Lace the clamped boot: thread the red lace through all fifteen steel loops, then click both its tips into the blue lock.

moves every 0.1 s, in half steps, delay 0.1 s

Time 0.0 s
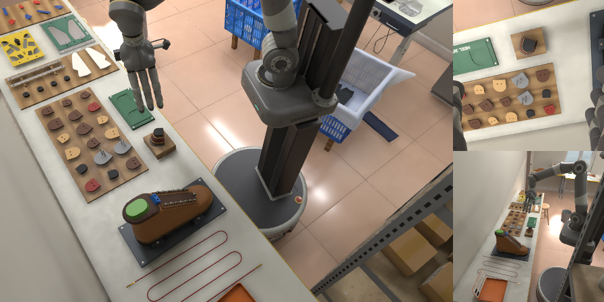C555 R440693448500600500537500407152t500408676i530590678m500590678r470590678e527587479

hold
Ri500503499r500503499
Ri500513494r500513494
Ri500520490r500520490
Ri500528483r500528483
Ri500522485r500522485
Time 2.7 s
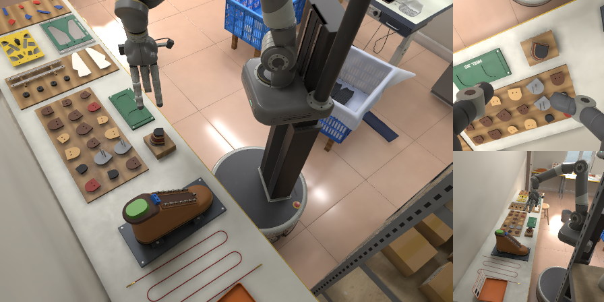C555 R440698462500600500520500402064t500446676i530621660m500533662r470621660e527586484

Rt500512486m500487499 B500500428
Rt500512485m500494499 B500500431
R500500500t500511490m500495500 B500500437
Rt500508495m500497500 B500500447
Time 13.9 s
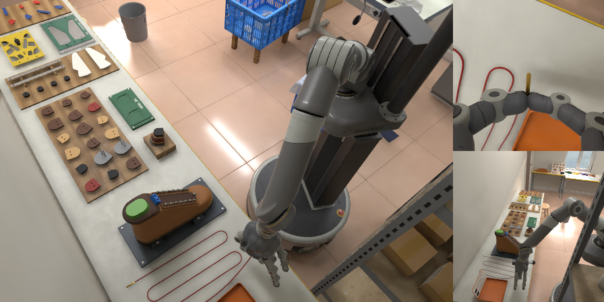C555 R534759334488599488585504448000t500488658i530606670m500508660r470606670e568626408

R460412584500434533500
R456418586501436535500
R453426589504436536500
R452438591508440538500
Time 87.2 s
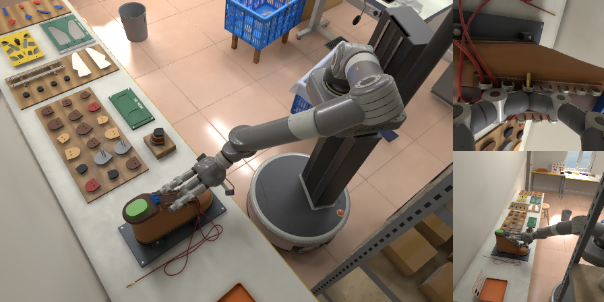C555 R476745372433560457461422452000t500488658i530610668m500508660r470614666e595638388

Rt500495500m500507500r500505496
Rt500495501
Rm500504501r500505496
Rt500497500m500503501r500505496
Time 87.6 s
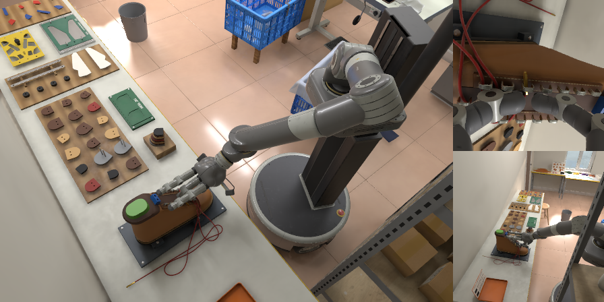C555 R476745372433560457461422452006t500484658i530623658m500513659r470618663e595638388

Rm500503501r500505496
hold
hold
R506494501500502500500
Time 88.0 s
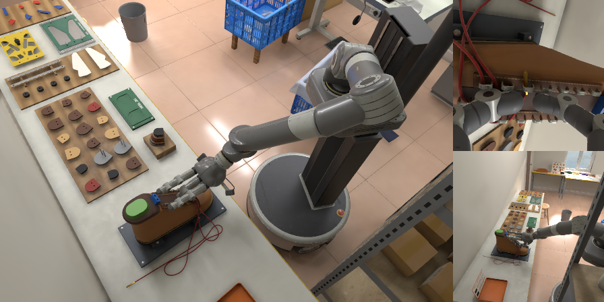C555 R476745372433560457461422452010t500482658i530624657m500515659r470623658e596638388

R514488503499504498500t500503499i500497503m500497499r500497502
R519488497499510491500i500493506r500493506
R522494490497518485500i500493506r500493506
R522498486498520482500t500500501i500503497m500501501r500503497
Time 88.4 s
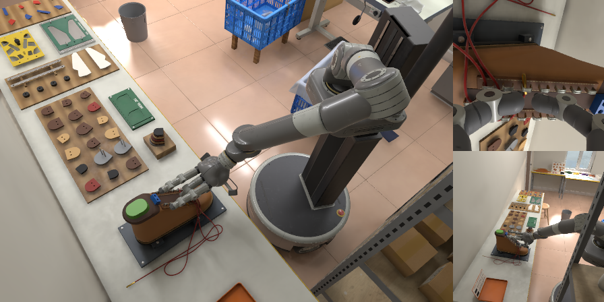C555 R480743372433563460455423455006t500484657i530620661m500513659r470620661e598634390

R521500484498520482500
R512500490r500506495
R505500497501504497500
hold
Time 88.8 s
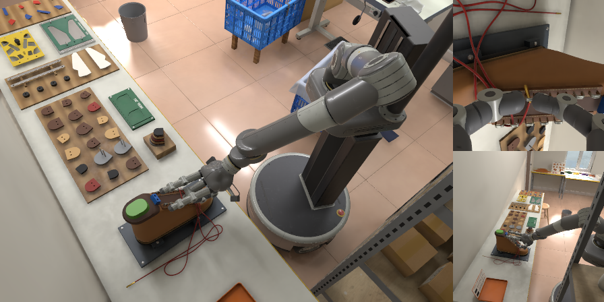C555 R483743369435568466443427462007t500484658i530624657m500514660r470624657e598627394

hold
R492506496499496498500
R487514492499494498500
R486514493500494500500
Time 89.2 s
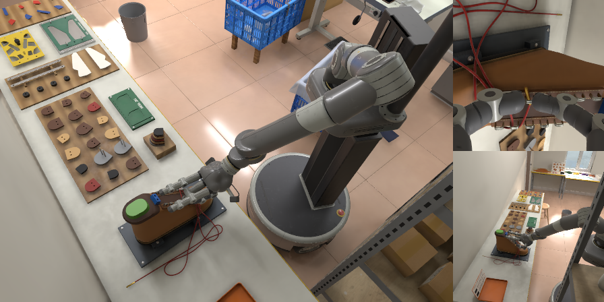C555 R483744369436569466443428461007t500484658i530625657m500514660r470625657e597627394

R491510494
R494508494
R495506496
hold
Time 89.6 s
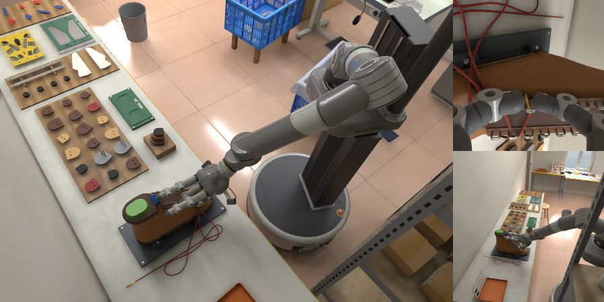C555 R481747367437569464444428459007t500484658i530625657m500514660r470625657e594629394

hold
R499502498t500504500m500496500
Rt500505500m500495500
hold
Rt500504500m500495500
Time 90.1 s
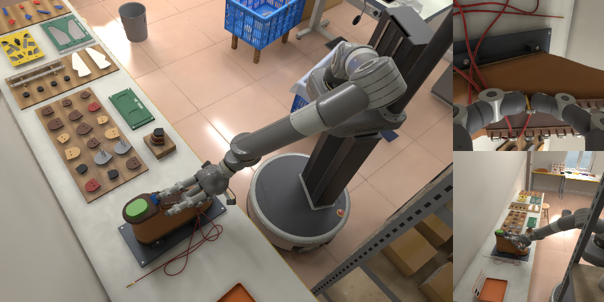C555 R480747367437569464444428460002t500486657i530625657m500512660r470625657e594630393

Rt500503501m500495500
Rt500503501m500495500
Rt500501499i500499501m500497498r500499501
Rt500502498i500494505m500495497r500495504
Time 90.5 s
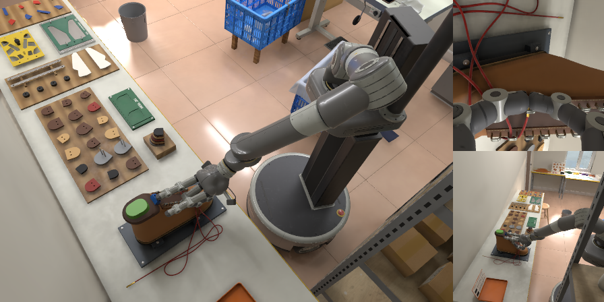C555 R481747367437569464444428460000t500489658i530625657m500508661r470625657e594630393

Ri500493506r500493506
R504500495497500502500i500492506r500493506
R509496492494498506500i500492506r500492506e528520481
R516494487493494507500i500492506e528518481
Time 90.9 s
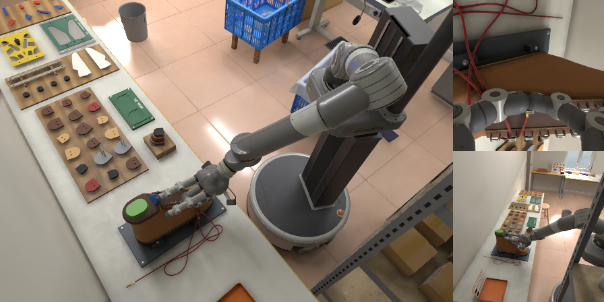C555 R481747366436568464445427460000t500489658i530618662m500508660r470620661e595630393

R520494482492492506500e516508492
R517496479491490501500i500493505r500495503e503502498
R518498481492488498500i500494504r500494504
R513498487496490501500
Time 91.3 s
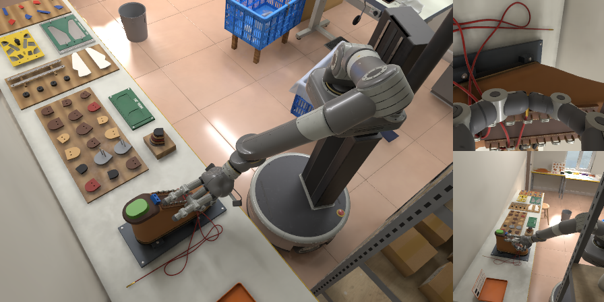C555 R484746362436563456449423462000t500489658i530610668m500508660r470612667e599632391

R504500495498496501500r500495503
R500500500
hold
hold
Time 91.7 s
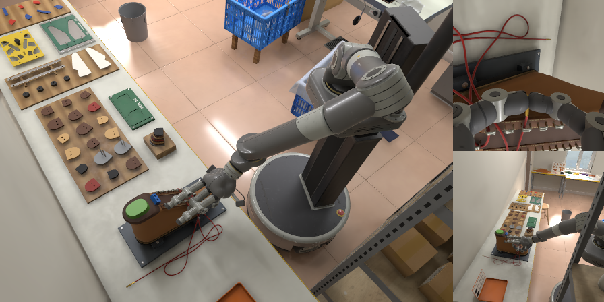C555 R486746361438562452451422461000t500489658i530606671m500508660r470606671e598632391

hold
R517500503514488503500i500499500
R534502508528476506500t500503498i500498501m500495497r500498501
R544506516539464508500i500497502r500497502
R548510529547454510500i500497502r500496502e531494499
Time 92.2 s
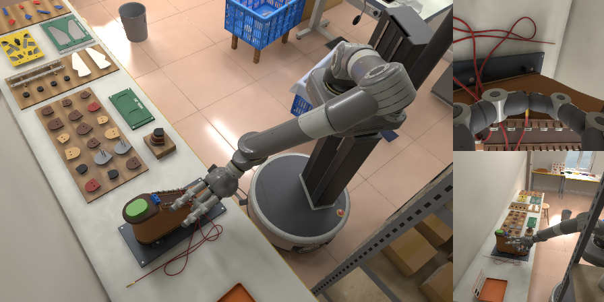C555 R490746361441566453457425449000t500489658i530605671m500508660r470605671e601631391

R541516540547448510500i500497502
R537522550546444508500i500498501r500497501
R534522555546442508500
R533524557546444508500e514518488
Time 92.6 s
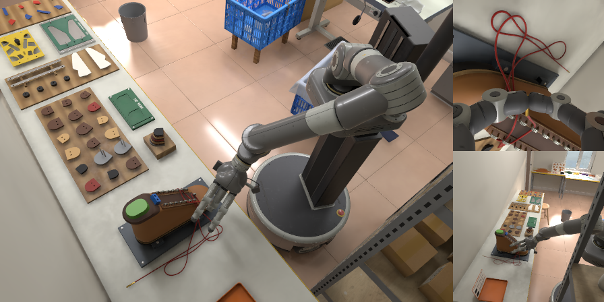C555 R500749370453577458489447416000t500489658i530602673m500508660r470601673e605630391

R534524555548444507500e521526484
R531524551547442505500e521530481
R510518544543442503500e507534481
R486514533540440502500e483540482
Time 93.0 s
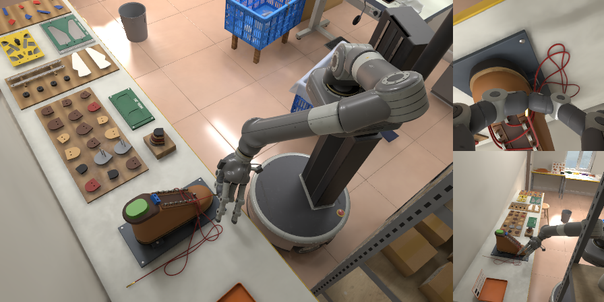C555 R507755382464588469532480407000t500489658i530601674m500508660r470600673e609635388

R458510520536440500500e458540487
R443506511531440496500e441538491
R442504510526448495500e439538495
R453508509521458496500e452536496
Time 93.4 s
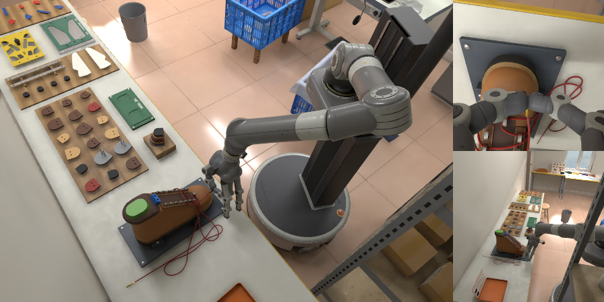C555 R500757387476595480571504430000t500489658i530601674m500508660r470600673e602644385

R475516509513474498500
R492522510
R503520512
R505514511
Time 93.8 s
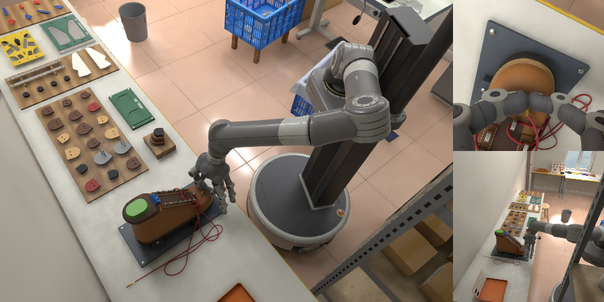C555 R494761390481597486585509448000t500489658i530601674m500508660r470600673e594650384

R503508505
R501502502500498500500
hold
hold
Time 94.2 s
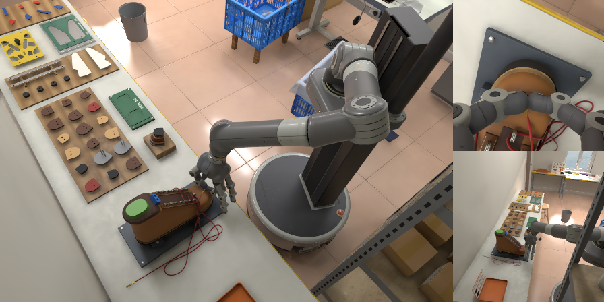C555 R494763391481597486585509448000t500489658i530601674m500508660r470600673e594651384

Rt500502499i500499500m500496498
Rt500501499m500499499
Rt500499500i500501500m500501500
Rt500498500i500501500m500502500
Rt500496500i500503498m500505500r500503498
Ri500512492r500513493
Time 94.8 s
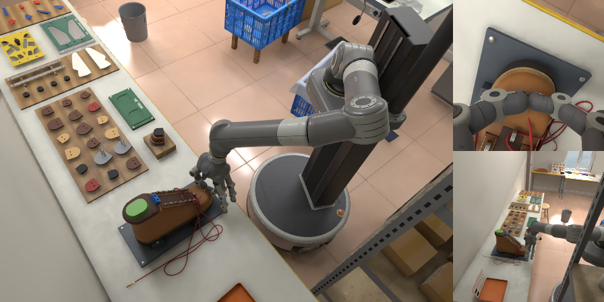C555 R494763391481597486585509448000t500488658i530601673m500509660r470600673e594651384

Ri500516490r500515491
Ri500515489r500514491
Ri500512491r500513490
Ri500508493
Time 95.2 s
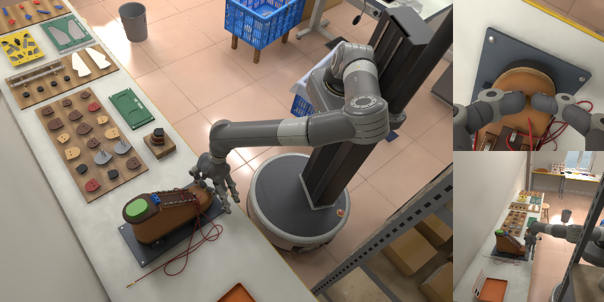C555 R494763391481597486585509448005t500485658i530615665m500513660r470612666e594651384

Rr500507495
R496498493
R493496486
R491494482i500503497
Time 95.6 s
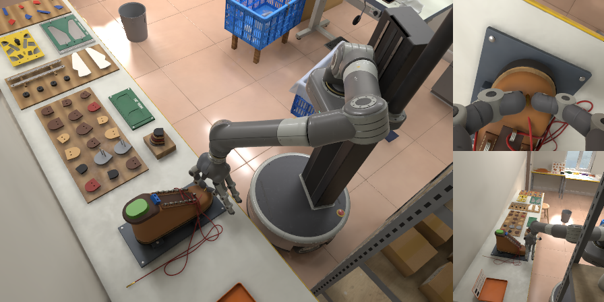C555 R494762391481597485585509448005t500485658i530620661m500513660r470624657e593651384

R489494483i500503497
R489494483
R490496485i500503497
R493500490i500503497
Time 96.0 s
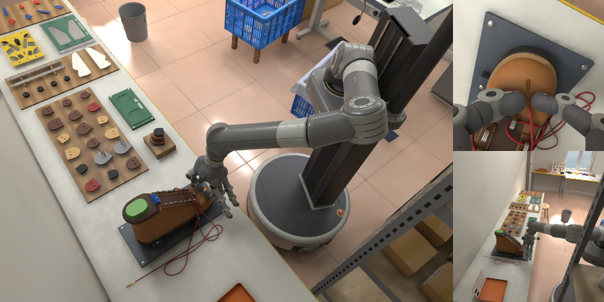C555 R492761387481597486585509448005t500485658i530619662m500513660r470624657e593651384

R497504495i500506494
hold
hold
Rt500504500m500496500
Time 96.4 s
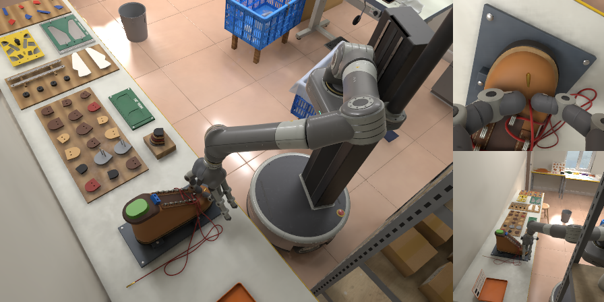C555 R491761385481597486585509448005t500485658i530618662m500513660r470624657e592652384

Rt500505500m500495500
hold
Rt500504500m500496500
Rt500504500m500495500
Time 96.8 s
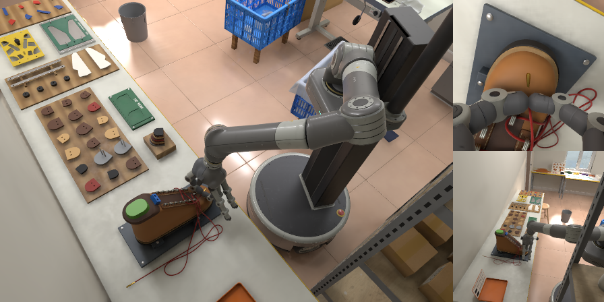C555 R491761385481597485585509448000t500488658i530619662m500509660r470624657e592652384

Rt500504500
Rt500501499i500505495m500497499r500499501
Rt500503497i500502499m500494496r500494505
R500500500i500498502r500493506
R506482498499504498500t500504498i500495503m500494497r500492506
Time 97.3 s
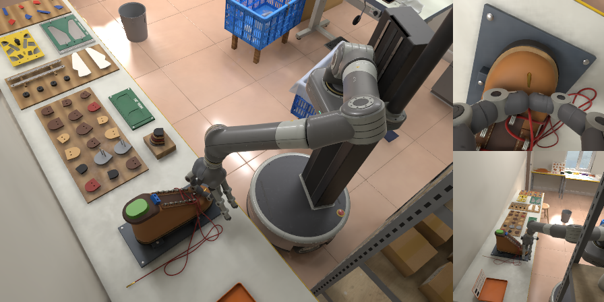C555 R491761385481597485585509448000t500489659i530619662m500508661r470624658e592652384

R516460492494508494500i500494505r500492506
R533446471484514487500i500494505r500492506e511448517
R548442449477524479500i500492505r500492505e508436523
R560434434470532472500i500497502r500492505e506422534
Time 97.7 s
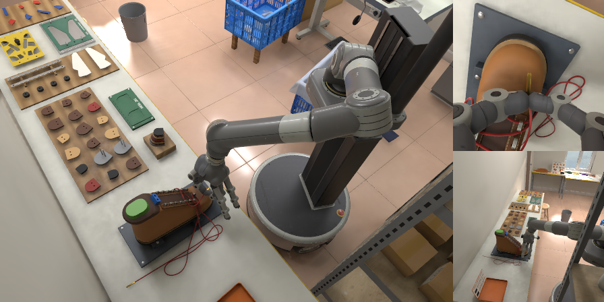C555 R495754382485597481582501442000t500489658i530614666m500508661r470613666e594645386

R569426426464536467500e505414544
R573422421462538465500r500493504e507416551
R573422418461538463500e511420553
R571418419460536462500e507426555
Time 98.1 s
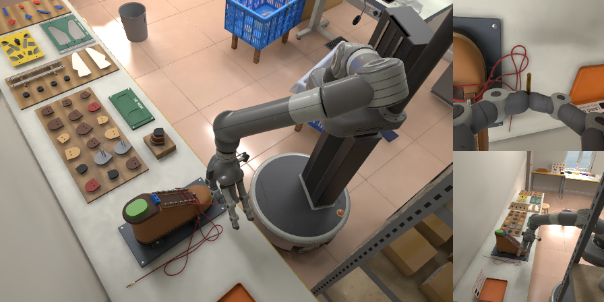C555 R510738366498591459560468427000t500489659i530607671m500508661r470605671e597627395

R569414423464534459500
R563408425466532455500
R557404427468528452500
R550398431470524448500e486458552
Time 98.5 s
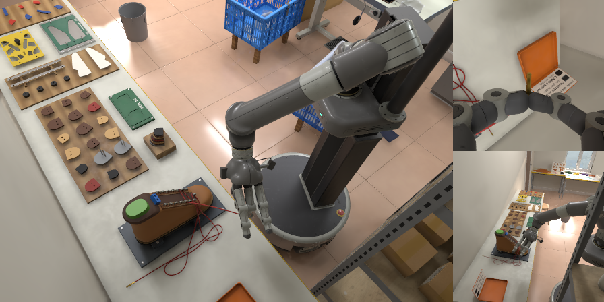C555 R525719348509576435525435428000t500489659i530607671m500508661r470601673e599611407

R545392434474520446500e485466546
R540388438474516443500e476472544
R537386440473514441500e473478539
R534386439475512440500e474484534
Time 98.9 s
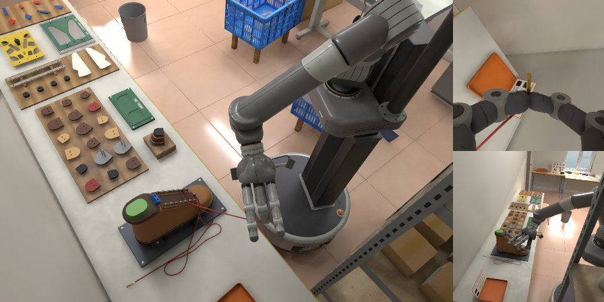C555 R536695333524554419483421442000t500489659i530607671m500508661r470601673e596603418

R535384441475510440500e479486530
R537384440475510440500e486488526
R535386441475512440500e493488522
R533394445475512444500e500490519
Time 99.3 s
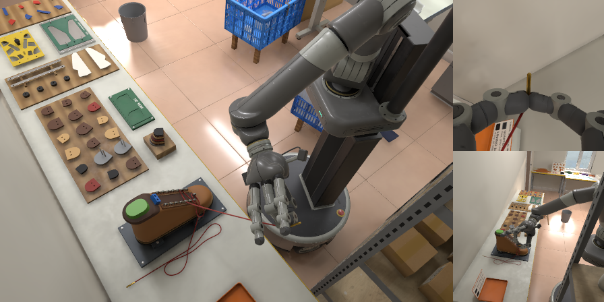C555 R544672321534529411448427456000t500489659i530607671m500508661r470601673e593599425

R532406450480510451500e504492514
R532422457483506463500e509492511
R527438465489504476500
R527452472495504489500
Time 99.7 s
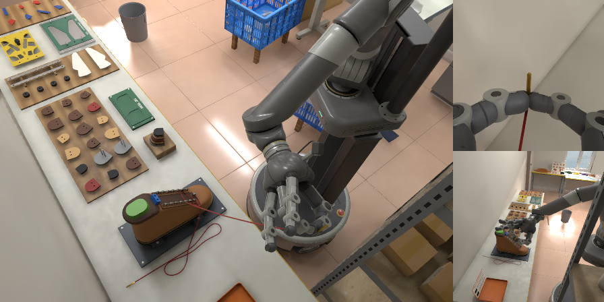C555 R552648309532500405418450472000t500489659i530607671m500508661r470601673e594597429

R526462478498502497500
R514480488
R502494496
hold
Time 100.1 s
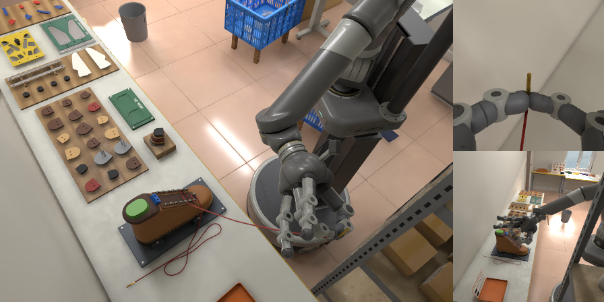C555 R557639304531497405415453474000t500489659i530607671m500508661r470601673e597595431

hold
hold
R492522510500500519500
R483548521503500541500
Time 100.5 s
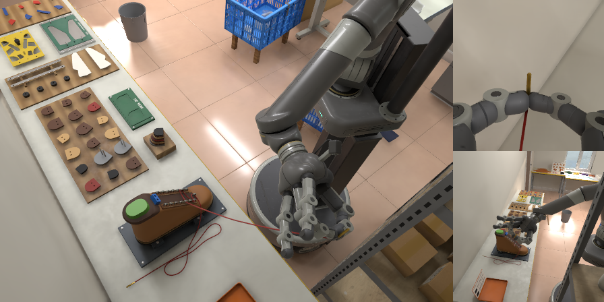C555 R557639304531497405415453474000t500489659i530607671m500508661r470601673e597595431

R475566531504500557500t500503498i500505497
R470576534504502567500r500501499e511504488
R468584535505502573500r500502499e516504485
R471586536507502577500i500503498m500495497e519504485
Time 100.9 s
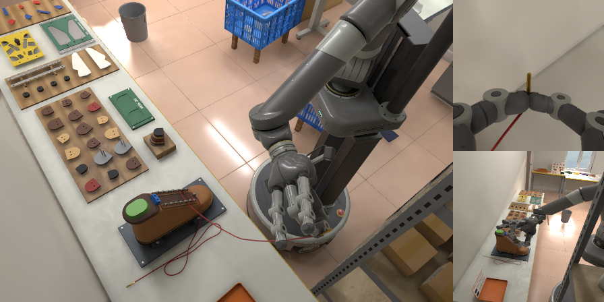C555 R552651309530508405436428474000t500489659i530609670m500508661r470601673e598596429

R470586539507502577500e520504487
R470586539506502575500r500501499e522506483
R469588537508500574500e522510476
R470590534511496574500e521516470
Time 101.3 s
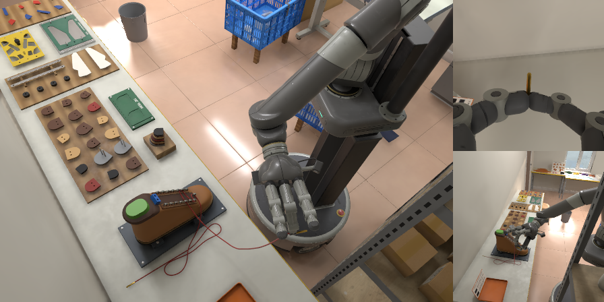C555 R544673318516527405491405471000t500489659i530613667m500508661r470603672e602597426

R468588535515488574500e518522462
R469586537520482571500e516528456
R469586537524478568500e519534449
R468588535526478569500r500501499e524540446
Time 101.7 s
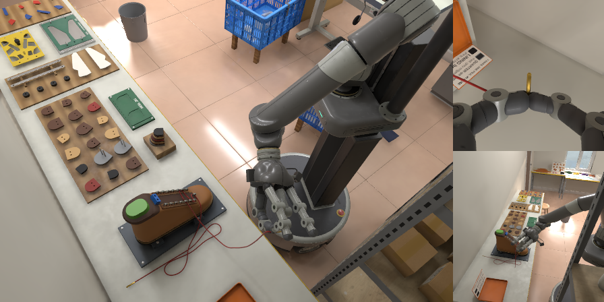C555 R537693326505542409545418465000t500489659i530613667m500508661r470604672e605602417

R464584536528476568500e526546445
R462578537527474566500e526552442
R456572539526472564500e524558441
R449566539527472563500e521566441
